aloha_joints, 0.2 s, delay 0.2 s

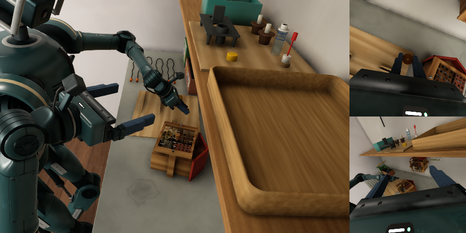R joints 22 55 49 128 -75 84 6, 341 -332 505, 78 62 -13, 61 -79 -7, 110. L joints 77 38 -90 109 -147 77 83, 564 142 159, 71 6 -70, 8 -100 0, 26. Torso joints 412. Base. Camera 352 -792 822, 14 79 -60, 99 -10 11
[1.350, 0.670, -1.571, 1.897, -2.568, 1.336, 1.440, 0.24, 0.385, 0.955, 0.861, 2.240, -1.302, 1.473, 0.101, 1.00, 0.412, 0.000, 0.000, 0.000]

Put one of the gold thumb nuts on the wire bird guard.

[1.385, 0.500, -1.569, 1.912, -2.545, 1.461, 1.501, 0.00, 0.384, 0.953, 0.863, 2.242, -1.303, 1.473, 0.100, 1.00, 0.413, 0.000, 0.000, 0.000]
